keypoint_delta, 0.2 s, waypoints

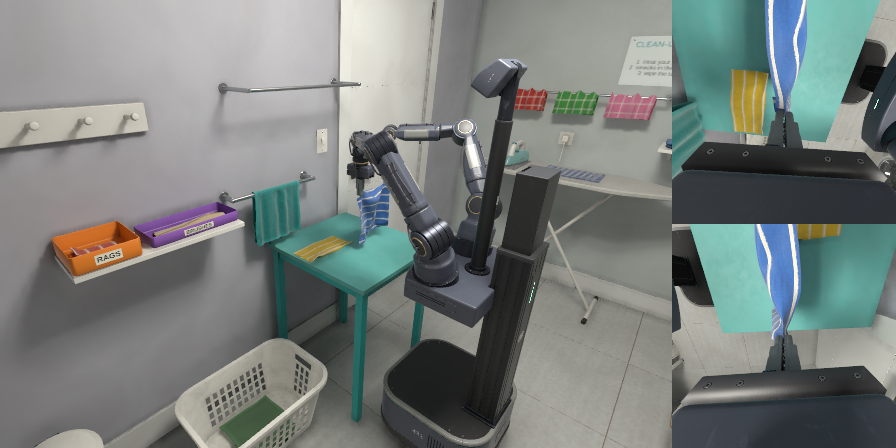R 242 522 1692, 0 100 0, -76 0 65, 2. L 108 522 1529, 1 100 0, 77 -1 -64, 2. Base. Camera 796, 0 40 92, 100 -1 0

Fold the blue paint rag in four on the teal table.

R510493498503499494497500502 L499493504499500497494499505 B500500500
